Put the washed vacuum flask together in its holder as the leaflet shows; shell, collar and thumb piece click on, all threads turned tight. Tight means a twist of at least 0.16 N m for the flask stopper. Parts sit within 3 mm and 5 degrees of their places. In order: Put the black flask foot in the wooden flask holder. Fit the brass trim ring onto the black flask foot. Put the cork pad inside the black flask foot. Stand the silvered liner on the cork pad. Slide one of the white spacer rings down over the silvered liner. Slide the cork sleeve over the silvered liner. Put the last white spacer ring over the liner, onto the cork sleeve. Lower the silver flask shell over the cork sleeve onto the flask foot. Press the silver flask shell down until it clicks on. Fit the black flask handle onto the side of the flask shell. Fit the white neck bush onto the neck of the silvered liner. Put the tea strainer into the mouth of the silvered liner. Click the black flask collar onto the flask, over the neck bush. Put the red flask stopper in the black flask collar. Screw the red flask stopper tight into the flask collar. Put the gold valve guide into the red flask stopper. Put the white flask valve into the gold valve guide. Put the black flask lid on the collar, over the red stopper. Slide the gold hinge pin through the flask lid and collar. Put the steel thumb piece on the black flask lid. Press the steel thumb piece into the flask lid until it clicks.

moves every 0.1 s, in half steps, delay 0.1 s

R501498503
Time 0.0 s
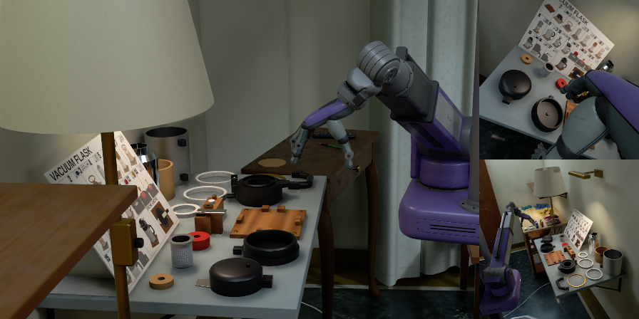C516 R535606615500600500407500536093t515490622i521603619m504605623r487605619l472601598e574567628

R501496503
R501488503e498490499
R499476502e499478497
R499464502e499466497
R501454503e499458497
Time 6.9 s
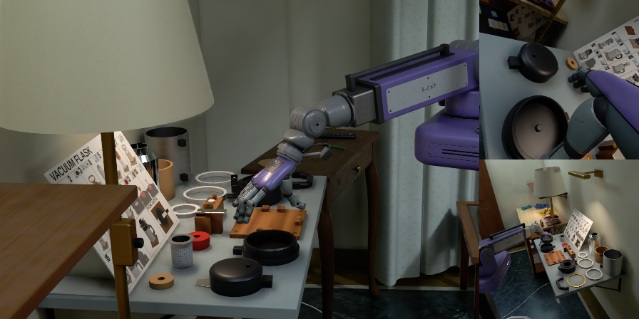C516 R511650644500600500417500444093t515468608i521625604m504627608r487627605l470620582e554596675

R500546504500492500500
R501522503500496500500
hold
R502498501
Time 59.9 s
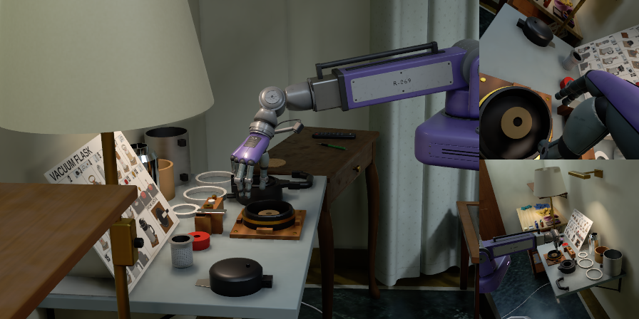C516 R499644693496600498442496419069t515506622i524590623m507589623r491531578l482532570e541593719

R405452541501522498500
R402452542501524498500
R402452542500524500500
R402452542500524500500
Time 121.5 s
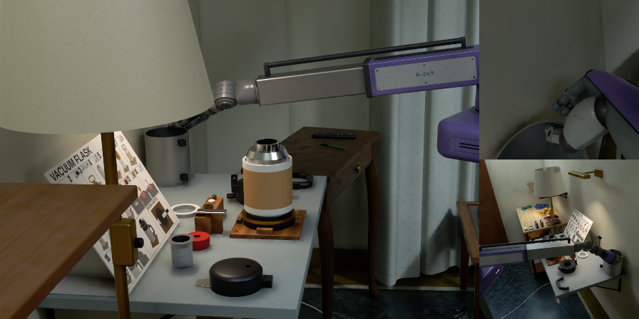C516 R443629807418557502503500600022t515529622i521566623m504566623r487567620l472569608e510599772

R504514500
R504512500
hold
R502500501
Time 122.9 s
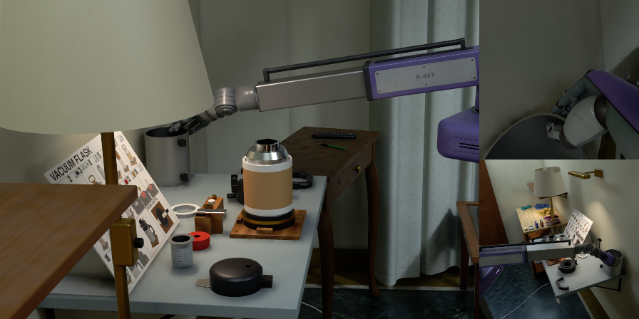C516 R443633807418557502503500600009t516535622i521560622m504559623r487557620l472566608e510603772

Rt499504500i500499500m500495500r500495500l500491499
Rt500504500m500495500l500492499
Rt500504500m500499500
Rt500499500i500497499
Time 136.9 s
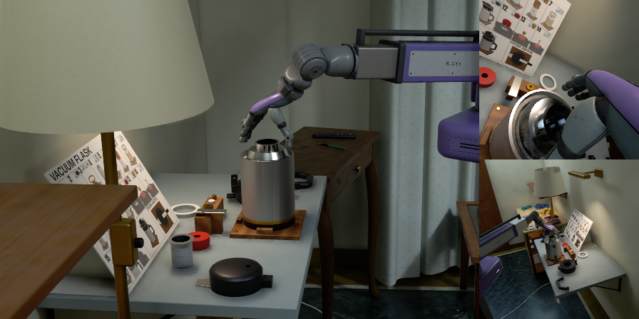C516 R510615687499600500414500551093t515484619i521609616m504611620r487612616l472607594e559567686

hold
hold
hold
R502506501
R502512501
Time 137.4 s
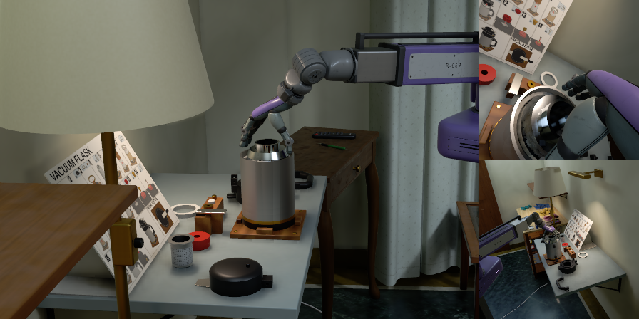C516 R510618687500600500414500551093t515484619i521609616m504611620r487612616l472607594e559569686

R502514501
R502512501
R502508501500496500500
R502504501500492500500
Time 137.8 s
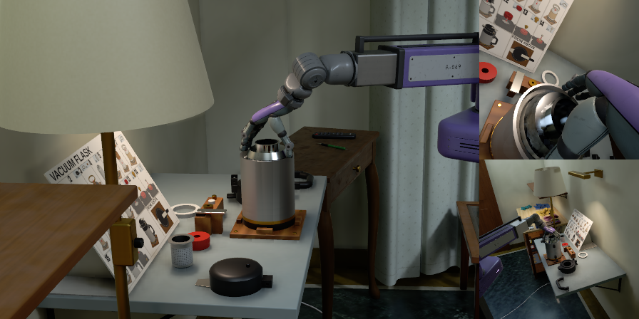C516 R510620687500600500414500551093t515484619i521609616m504611619r487612616l472607594e559571686

R502504501502490501500
R502504501502490501500
R502504501500488500500t498501500
R502504501500488500500t497501500m501499501
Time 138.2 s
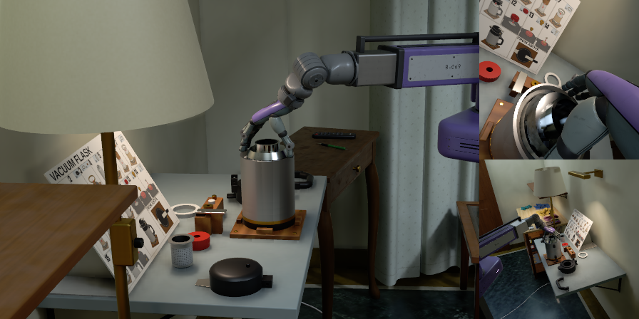C516 R510620687500600500410500544093t518484619i521609616m503612619r487612616l472607594e560571688

R502504501499488502500t496501500
R502504501499490502500t495501500m502499501
R503504502500492500500t495501500
Rt495501500
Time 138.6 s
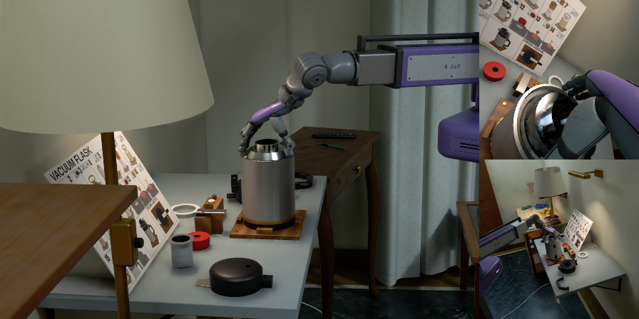C516 R510620687500600500408500539093t517484619i521609616m503612620r487612616l472607594e560571689

R501504503t495501500m502499500
Rt495501500m502498500
hold
hold
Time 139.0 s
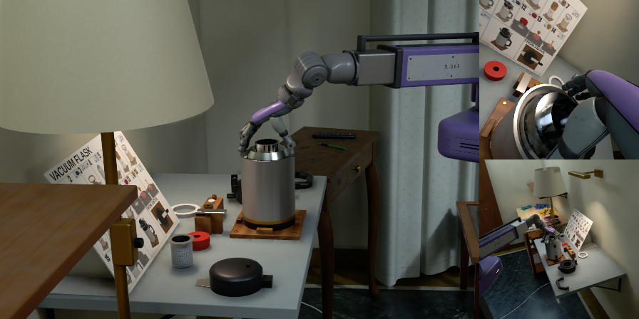C516 R510620687500600500407500538093t515484618i521609616m504611619r487612616l472607594e561571689

R502502501500494500500
R502502501500492500500
hold
hold
R503508502499500502500
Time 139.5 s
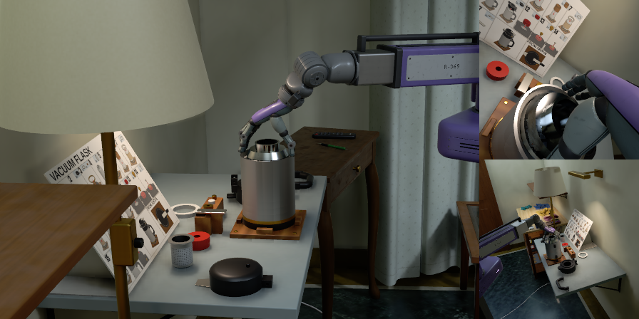C516 R510620687500600500406500535093t514484618i521609616m504611619r487612616l472607594e561571690

R503516502t498501500
R502520501500502500500
R501524503
R501524503t499501501m500497502
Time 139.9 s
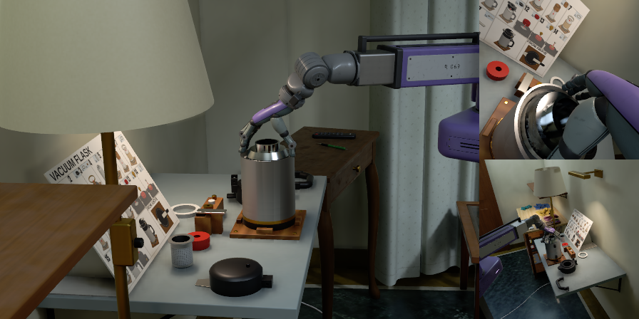C516 R510620687500600500407500536093t513484618i521609616m505612619r487612616l472607594e561572690

Rt500502501
hold
Rt501502501m500496502
hold
R501516503t502502502m499495503
R501502503t502503502
R501484503
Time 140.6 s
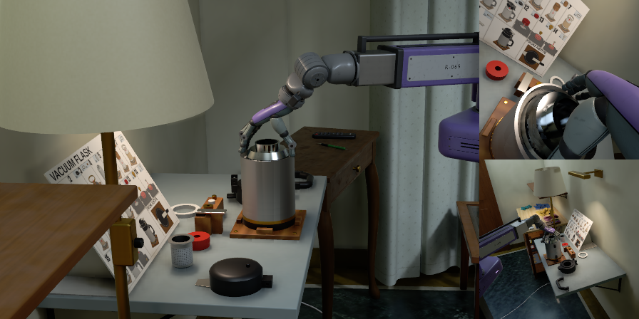C516 R510620687500600500407500536093t514483618i521609616m505612619r487612616l472607594e560571689

R503462502
R503448502t501501500m499498500
R503446502t500499499m500502498
R501464503t500498499m500503498
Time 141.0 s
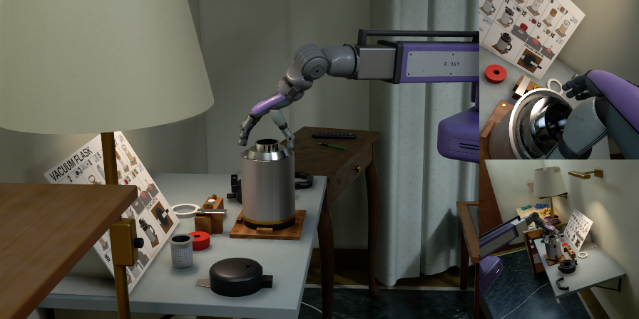C516 R510614687500600500407500536093t515486620i521609616m504608622r487612616l472607594e561566690

R501482503
hold
R502498501
hold
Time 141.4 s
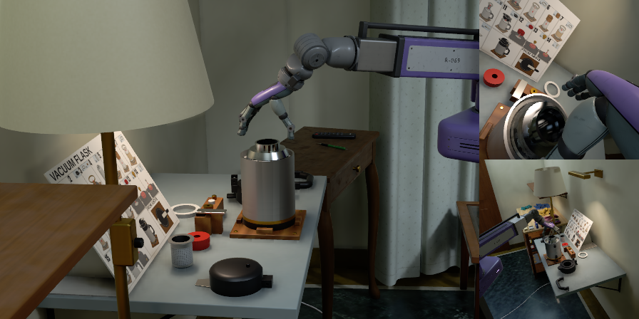C516 R510609687500600500407500536093t515484619i521609616m504611620r487612616l472607594e561562690

R502496501t500501501i500498501m500499501l500494504
R502488504497500501500t500505503i500495503m500495503r500496502l500492505
R504480509493500503500t500508503i500492504m500492503r500493504l500490506
R505480518491500504500t500511502i500490504m500490502r500490503l500492505
R508488529491500504500t500510501i500490503m500489501r500490502
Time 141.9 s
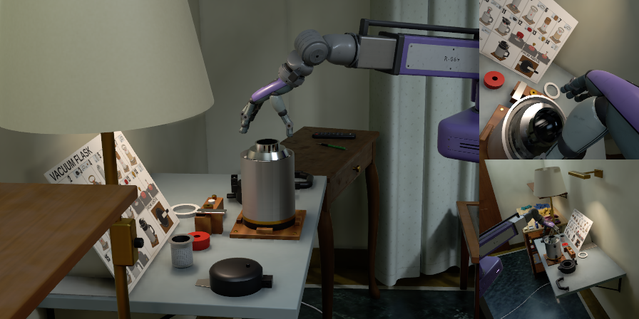C516 R510607688498600497407500536093t515490621i521604619m504605622r487607618l472598600e561561691

R510498540491500504500i500492502m500489500r500490500l500496502
R512506552490500505500m500489500r500490500l500495502
R513512558487500506500t500504500m500489500r500490500l500493503
R513514558487500506500t500506500i500498501m500489500r500489500l500491503
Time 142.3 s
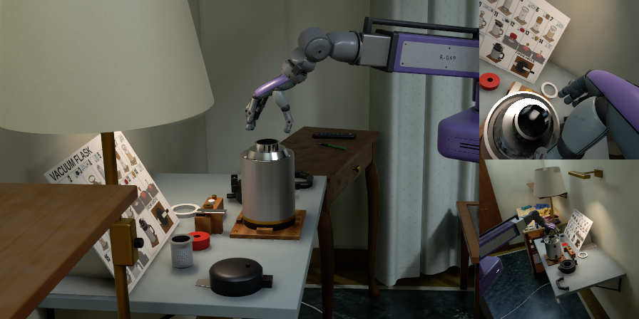C516 R512607696496599490407499536080t515498622i521594621m504591623r487594619l472592603e565561700

R513516554488502504500t500509500i500495501m500489500r500489500l500492503
R512518548489500502500t500511500i500492501m500489500r500489500l501491502
R509524534491500504500t500511500i500490501m500493500r500489500l501491502
R505528518492500505500t500509500i500489501m500495500r500495500l500495501
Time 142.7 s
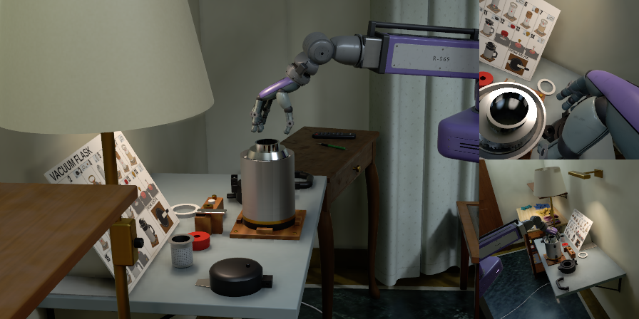C516 R514611707493598481407500536056t515510622i521587623m504577623r487579619l473580607e570566714

R504530509t500508500i500489500m500496500r500495500l500499500
R503526507497500501500t500507500i500490500r500497500l500498500
R502524504497500501500t500502500i500501500m500499500
R502520501t501511498i500496500m500496499
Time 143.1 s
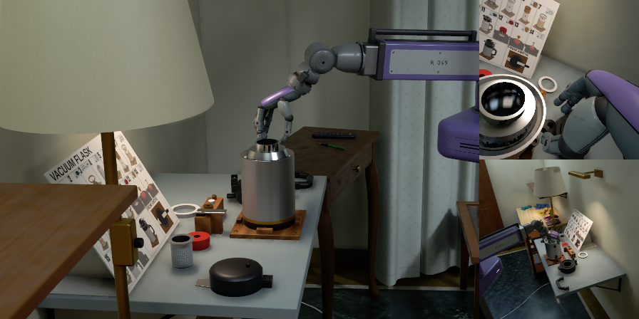C516 R514617708491597478407500536041t515518622i521576623m504573623r488574619l473576607e571571716

R502510501t500498500i500498500m500500501
Rt499500500i500496500m500501500
Rt500502500i500496500m500501500
Rt500502500i500499500m500501500l500498501
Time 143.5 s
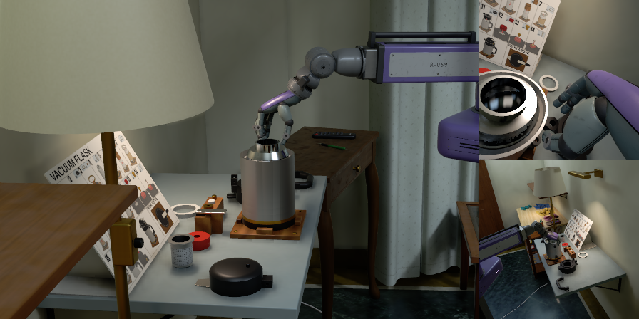C516 R514619708491597478407500536039t515520622i521574623m504573623r488574619l473576607e571572716

hold
R502504501l500499500
R502512501l500501500
R502518501
